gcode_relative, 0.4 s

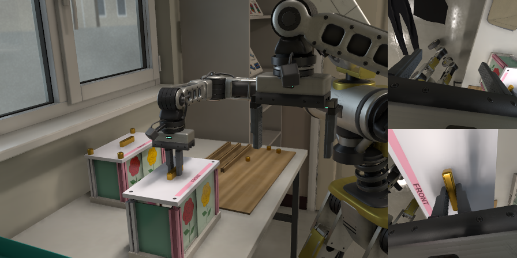R 501 -141 214, 0 0 -100, 79 -62 0, 16. L 380 300 413, 0 0 -100, 71 -71 0, 110. Base. Camera 686 859 626, -23 -93 -28, -97 25 -4

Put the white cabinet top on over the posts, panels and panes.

T1 G91 G1 X0.2 Y-0.2 Z-8.9 A0.0 B0.0 C0.0 S0.5
